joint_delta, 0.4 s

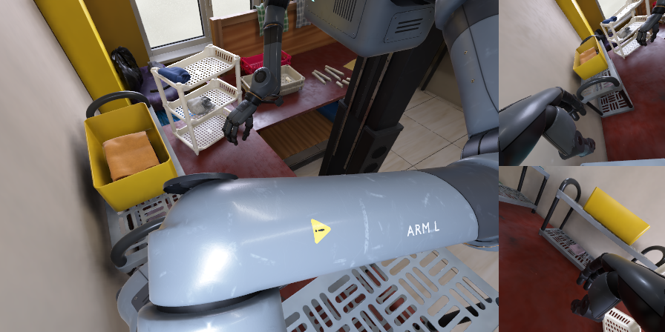R joints -4 55 -69 108 -50 -35 98, 334 -113 137, 18 12 -98, 92 34 21, 28, tips 17 24 123, 26 69 125, 6 69 124, -15 69 121. L joints 19 61 -2 87 89 -80 -53, 566 435 392, 3 3 -100, -54 84 1, 45, tips 17 -16 124, 26 -77 125, 6 -78 124, -15 -78 121. Torso joints 871. Base. Camera 500 534 743, -19 -63 -75, -94 33 -3

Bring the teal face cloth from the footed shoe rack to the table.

R500500500500500500500501t500500500i500500500m500500499r500500500 L528486499337484526419501t500500500i500500500m500500500r500499500 B500500500
